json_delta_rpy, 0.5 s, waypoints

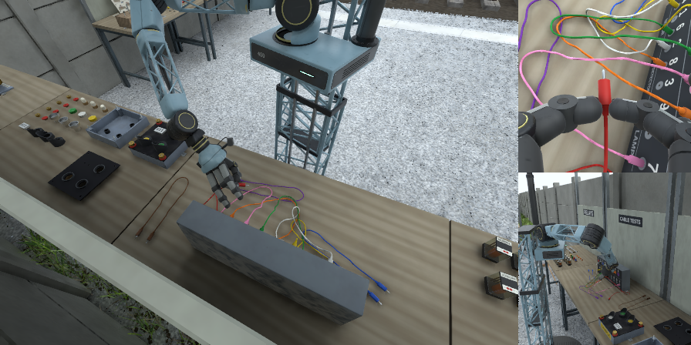R 494 123 164, -17 69 -70, 74 56 37, 6, tips 0 -15 158, 30 95 176, 0 14 161, -30 95 177. Camera 781 546 855, -43 -46 -78, -70 71 -3

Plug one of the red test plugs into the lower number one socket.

{"arm": {"position": {"x": -35.8, "y": 95.6, "z": 16.2}, "rotation": {"roll": 4.1, "pitch": -4.7, "yaw": -24.2}, "grip": 0.00, "thumb": {"thumb_x": 0.0, "thumb_y": 16.9, "thumb_z": -12.2}, "index": {"index_x": 0.0, "index_y": 0.0, "index_z": -0.1}, "middle": {"middle_x": 0.0, "middle_y": -25.8, "middle_z": -16.7}, "ring": {"ring_x": 0.0, "ring_y": -0.1, "ring_z": 0.1}}}
